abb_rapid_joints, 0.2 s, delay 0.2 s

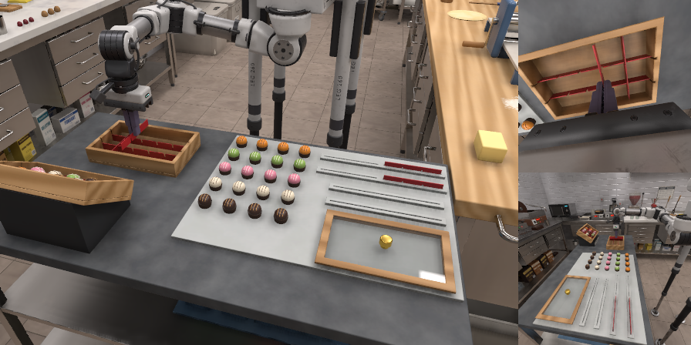R joints 83 100 -84 100 -79 95 13, 668 -269 70, -1 -1 -100, 10 -100 1, 1. Torso joints 614. Base. Camera 1403 371 603, -75 -30 -59, -37 93 0
MoveAbsJ [82.7,100.2,-84.1,100.0,-79.1,94.8,12.7], vmax, fine, tool0;
g_MoveTo 1.3;
Set_torso [614.2];
Set_base [0.0,0.0,0.0];

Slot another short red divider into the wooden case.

MoveAbsJ [82.8,99.6,-84.9,100.4,-79.8,94.2,12.8], vmax, fine, tool0;
g_MoveTo 0.3;
Set_base [-0.2,-0.2,0.0];
